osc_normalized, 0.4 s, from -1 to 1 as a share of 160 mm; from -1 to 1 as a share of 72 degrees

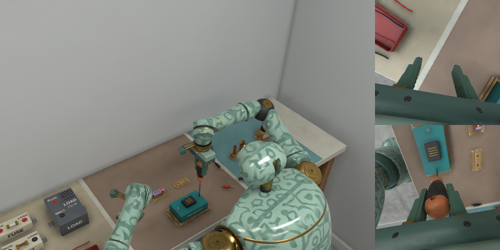R 441 -41 214, 0 0 -100, 99 -13 0, 33. L 489 303 135, 34 5 -94, 16 -99 0, 55. Base. Camera -365 853 1373, 56 -56 -61, -70 -72 2

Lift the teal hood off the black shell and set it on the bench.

[-0.007, 0.006, 0.007, -0.006, 0.003, 0.684, 1.00, 0.000, 0.000, 0.000, 0.000, 0.000, 0.000, -0.01, 0.000, 0.000, 0.000]
